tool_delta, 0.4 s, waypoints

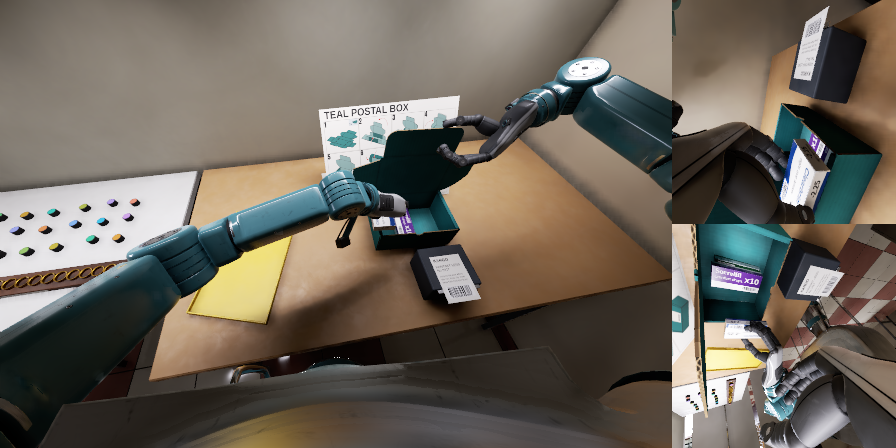R 223 259 403, -98 0 20, -15 65 -75, 34, tips 15 22 125, 21 71 126, 4 71 125. L 120 450 369, 3 82 57, -100 4 -1, 47, tips 17 -13 124, 21 -79 125, 4 -71 124. Base. Head -6 54. Camera 1416, 0 81 59, 100 0 0

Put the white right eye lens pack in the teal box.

R500500500500500500499t500500500i500500500m500500500 L487426527497499497485t502486498i500514498m500500500 B500500500
